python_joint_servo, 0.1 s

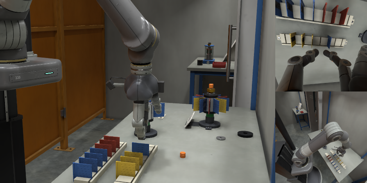R joints 8 38 21 107 -21 46 -112, 561 117 977, -7 12 -99, -44 89 14, 13, tips 0 -19 176, 30 123 158, 0 17 178, -30 125 157. Torso joints 872. Base. Camera 1180 -692 1296, -61 77 -20, 79 62 0
arm.servo_j([0.135, 0.670, 0.369, 1.871, -0.364, 0.800, -1.954])
arm.gripper.move(0.013)
arm.move_thumb(0.000, -0.019, 0.176)
arm.move_index(0.030, 0.123, 0.158)
arm.move_middle(0.000, 0.017, 0.178)
arm.move_ring(-0.030, 0.125, 0.157)
torso.move(0.872)
base.move(0.000, 0.000, 0.000)

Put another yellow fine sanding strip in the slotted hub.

arm.servo_j([0.163, 0.715, 0.345, 1.858, -0.360, 0.747, -1.943])
arm.move_index(0.030, 0.126, 0.157)
arm.move_ring(-0.030, 0.124, 0.157)
